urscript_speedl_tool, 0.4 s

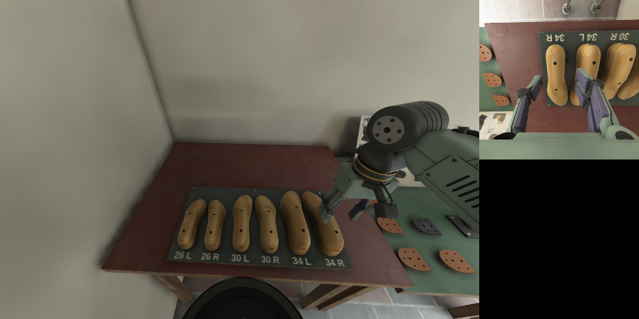R 250 370 223, 0 100 0, -100 0 7, 60. Base. Camera 1351, 0 65 76, 100 0 0

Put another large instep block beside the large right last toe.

speedl(in_tool([0.103, 0.094, -0.068, 0.00, 0.00, 0.00]), a=5)
rq_move(86)
set_base([0.000, 0.000, 0.000])
